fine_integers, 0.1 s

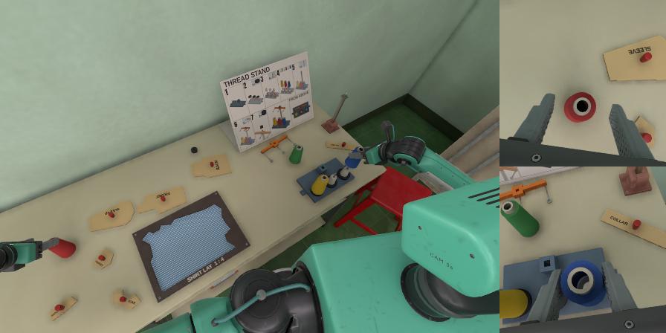R 540 -242 171, 58 24 -78, 38 -93 -1, 43. L 360 850 134, 53 -6 -85, -11 -99 0, 62. Base. Camera 51 298 913, 54 -13 -83, -16 -99 5
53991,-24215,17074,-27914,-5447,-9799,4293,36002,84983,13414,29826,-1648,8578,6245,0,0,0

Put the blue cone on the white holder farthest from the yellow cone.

54074,-24175,16830,-27919,-5453,-9811,3642,36073,84950,13114,29828,-1650,8576,6245,-12,-18,-2
